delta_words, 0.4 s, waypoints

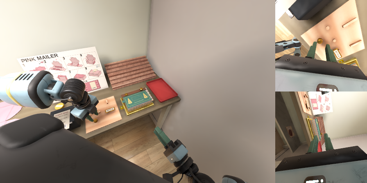R 89 425 151, -56 1 83, -1 -100 0, 22. L -241 460 243, 0 100 1, 37 -1 93, 30. Base. Head 22 47. Camera 515, 0 73 68, 100 0 0

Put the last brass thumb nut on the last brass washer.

R right 0 L left 1 down 40 near 3 ccw 1 B500500500 E499500
